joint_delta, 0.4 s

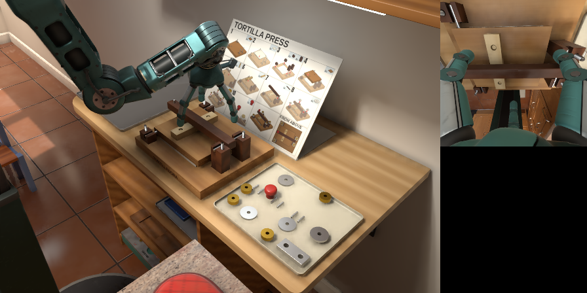R joints 27 14 102 41 -106 115, 457 -111 137, -5 1 -100, -59 -80 3, 148, tips 0 -82 152, 71 41 152, -71 41 153. Torso joints 839. Base. Camera -172 -780 723, 57 55 -61, 69 -72 -1

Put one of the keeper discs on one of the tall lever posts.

R535506532511475528466t500515500i482489500m517490500 B500500500
